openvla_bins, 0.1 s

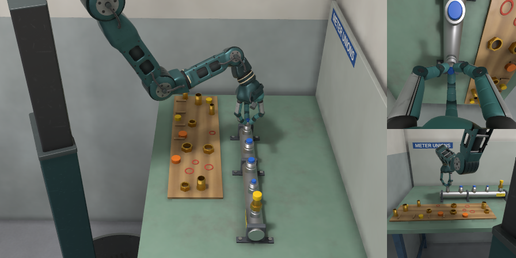R 190 -33 1751, 0 80 60, -88 -28 37, 9, tips 0 -14 151, 10 6 151, -11 6 151. Base. Camera 1960, 0 -80 -60

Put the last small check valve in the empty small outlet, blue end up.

128 129 128 128 128 128 0 128 128 128 128 128 128 128 128 128 128 128 128
